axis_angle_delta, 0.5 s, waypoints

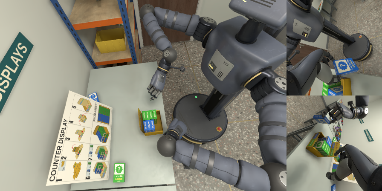R 469 -60 168, 53 -17 -83, 43 90 9, 44, tips 15 7 124, 15 87 125, 6 44 74, -10 40 66, -21 39 59. L 449 171 128, 8 -31 -95, 97 26 0, 35, tips 15 -12 124, 15 -79 125, 6 -45 63, -10 -43 56, -22 -41 51. Base. Camera 595 310 829, -10 -49 -87, -92 37 -11

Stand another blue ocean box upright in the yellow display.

right position: 0.0 0.0 0.0; gripper: 4.3; thumb: 0.0 0.0 0.0; index: 0.0 0.0 0.0; middle: 0.0 0.0 -0.1; ring: 0.0 0.1 0.0; little: 0.0 0.0 0.0
left position: 1.1 -3.5 2.1; rotation: -0.46 -0.26 0.85 35.2; gripper: 1.9; thumb: 0.1 -0.9 -0.1; index: 0.1 0.9 -0.1; middle: 0.0 0.0 0.0; ring: 0.0 0.0 0.0; little: 0.0 0.0 0.0
base: 0.0 0.0 0.0
